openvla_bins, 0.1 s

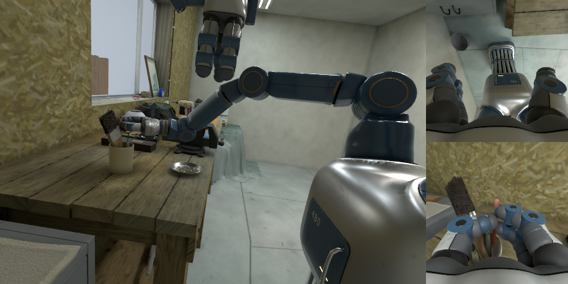R -307 -62 754, -93 -7 -35, -33 -25 91, 0, tips 0 -10 108, 15 8 112, -16 7 112. L 9 -119 348, -13 96 24, 7 -24 97, 115, tips 0 72 116, 15 -71 117, -15 -71 117. Camera 325, 13 -96 -24

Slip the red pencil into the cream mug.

128 130 128 128 128 128 0 128 128 128 128 128 128 128 128 128 128 128 128 128 128 128 255 128 128 128 128 128 128 128 128 128
